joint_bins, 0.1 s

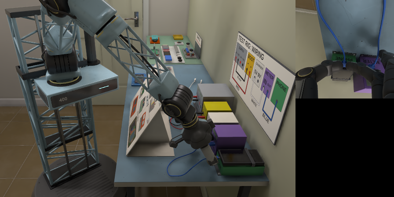R joints 16 45 39 107 -15 14 -126, 761 266 56, 27 44 -86, -86 52 -1, 5, tips 0 -16 159, 30 94 176, 0 12 161, -30 94 176. Torso joints 492. Base. Camera 1170 -339 683, -70 53 -49, 60 80 1

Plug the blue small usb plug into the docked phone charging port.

128 128 128 128 128 128 128 0 128 128 128 128 128 128 128 128 128 128 128 128 128 128 128 128
